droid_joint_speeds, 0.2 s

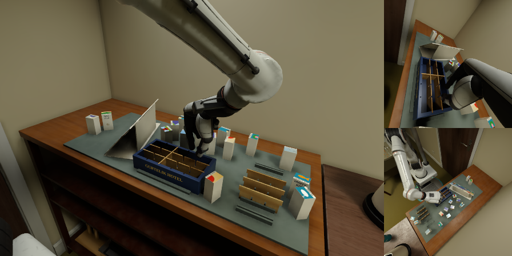R joints 25 10 111 26 75 -128, 549 -55 101, 4 7 -100, 52 85 8, 5, tips 21 47 176, 22 86 178, 9 62 105, -14 56 93, -30 56 84. Torso joints 412. Base. Camera 80 -277 436, 79 40 -46, 47 -88 5

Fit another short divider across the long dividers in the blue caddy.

[0.31, -0.07, 0.09, 0.35, -0.68, 0.80, 0.96, 0.000, 0.000, 0.000, 0.000, 0.000, 0.000, 0.000, 0.000, 0.000, 0.000, 0.000, 0.000, 0.000, 0.000, 0.000, 0.000, 0.000, 0.000, 0.00]
